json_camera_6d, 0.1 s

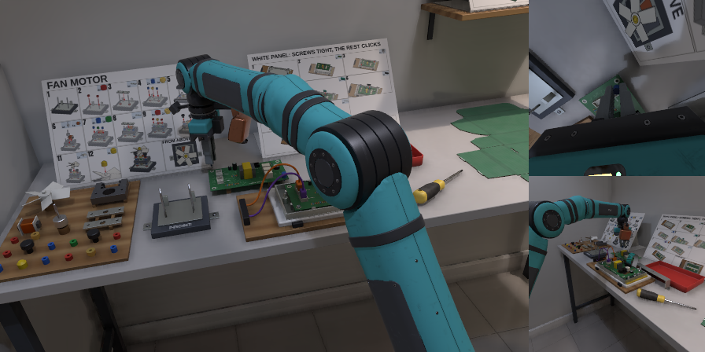R -142 -48 1123, 8 87 49, 20 -50 84, 11. Camera 566, -8 -86 -50
{"arm": {"position": [-0.142, -0.048, 1.123], "rotation": [-0.977, -0.033, 0.212, 0.200, -0.500, 0.843], "gripper": 0.011}}

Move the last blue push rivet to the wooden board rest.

{"arm": {"position": [-0.143, -0.043, 1.128], "rotation": [-0.963, -0.063, 0.264, 0.260, -0.496, 0.828], "gripper": 0.000}}
